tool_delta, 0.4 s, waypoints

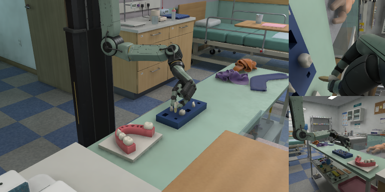R 140 504 1036, -45 66 -60, 78 -5 -63, 2, tips 19 40 149, 22 69 151, 8 53 83, -13 49 74. Camera 605, 0 41 91, 100 0 0

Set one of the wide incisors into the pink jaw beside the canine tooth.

R479508502494504498498t501505499i501495499m500500500r500500500
